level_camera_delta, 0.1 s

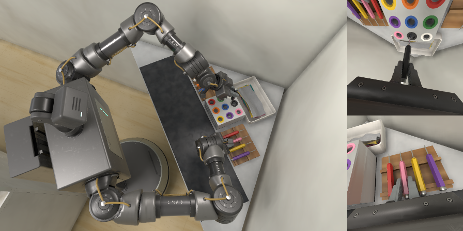R 216 1130 276, 66 70 25, 37 -1 -93, 16. L 225 956 466, 71 71 -1, -7 8 99, 16. Base. Camera 1969, -5 93 35, 100 6 0

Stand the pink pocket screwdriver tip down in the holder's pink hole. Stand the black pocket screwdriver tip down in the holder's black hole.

R500500500500500500494 L517505500508509500494 B500500500
